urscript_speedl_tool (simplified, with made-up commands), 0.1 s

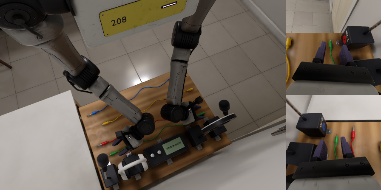R -102 848 119, -68 53 -50, -60 0 80, 41. L 269 848 283, 83 53 18, 21 0 -98, 41. Base. Camera 910, 0 91 41, 100 0 0

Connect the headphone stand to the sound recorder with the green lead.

right: speedl(in_tool([0.000, 0.000, 0.000, 0.00, 0.00, 0.00]), a=5)
right: rq_move(144)
left: speedl(in_tool([-0.003, 0.003, 0.004, 0.02, 0.01, 0.02]), a=5)
left: rq_move(143)
set_base([0.000, 0.000, 0.00])
